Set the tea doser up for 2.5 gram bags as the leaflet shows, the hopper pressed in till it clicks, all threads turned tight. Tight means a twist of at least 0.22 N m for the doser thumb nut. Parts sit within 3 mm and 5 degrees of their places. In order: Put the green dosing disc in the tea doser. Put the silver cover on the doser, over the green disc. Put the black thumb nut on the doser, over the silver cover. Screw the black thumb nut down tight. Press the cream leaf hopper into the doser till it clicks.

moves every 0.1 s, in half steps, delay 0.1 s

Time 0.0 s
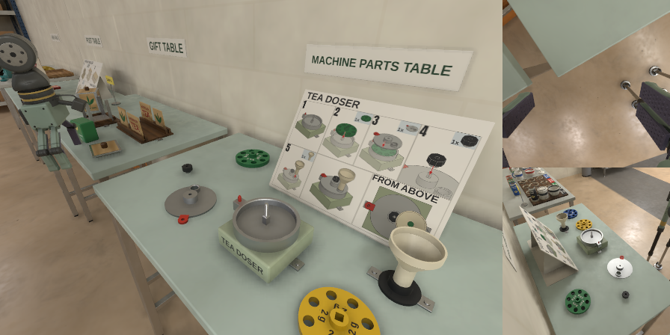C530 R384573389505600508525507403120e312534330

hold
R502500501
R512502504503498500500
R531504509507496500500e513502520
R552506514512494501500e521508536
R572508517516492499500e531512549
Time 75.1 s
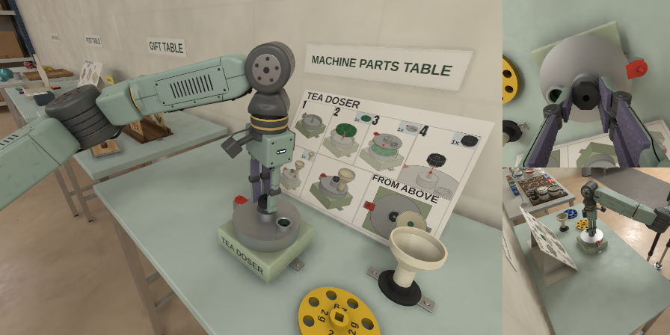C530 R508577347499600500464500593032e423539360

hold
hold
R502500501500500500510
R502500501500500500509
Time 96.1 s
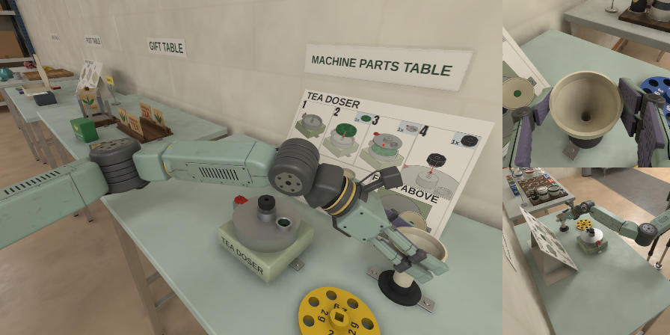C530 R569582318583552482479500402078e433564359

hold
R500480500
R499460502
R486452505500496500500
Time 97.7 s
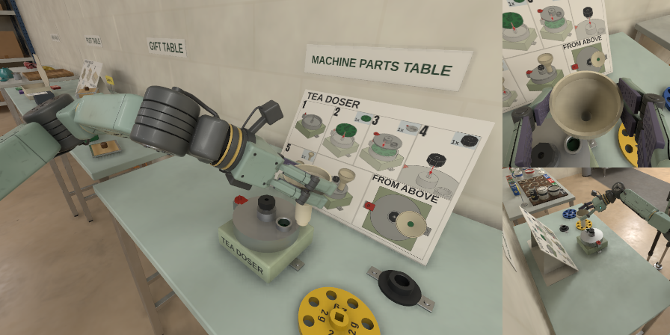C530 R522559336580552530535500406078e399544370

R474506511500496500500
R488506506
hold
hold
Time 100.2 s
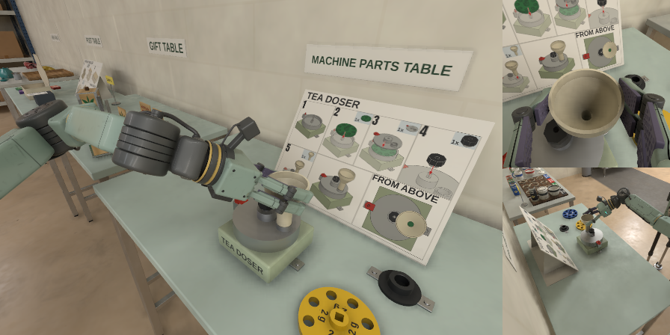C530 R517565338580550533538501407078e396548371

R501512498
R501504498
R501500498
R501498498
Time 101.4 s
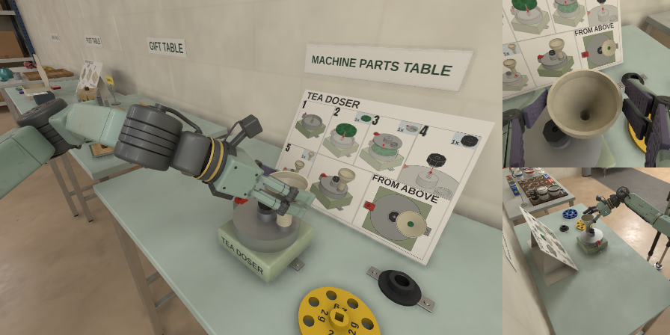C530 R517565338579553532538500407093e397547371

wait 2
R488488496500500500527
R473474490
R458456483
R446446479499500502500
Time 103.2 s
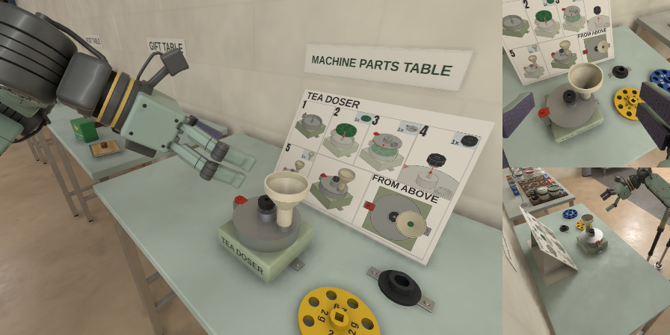C530 R494543329576557531537500407120e384535369

hold
hold
hold
hold
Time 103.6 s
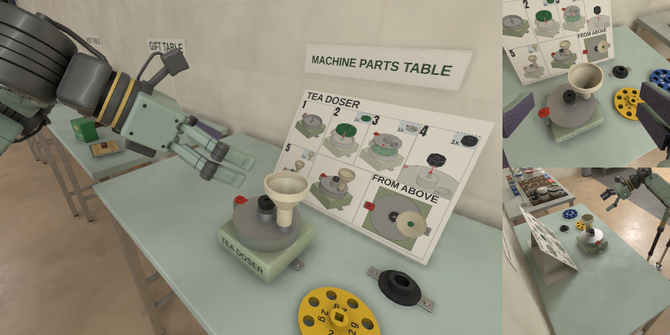C530 R494543329576557531537500407120e384535369

done
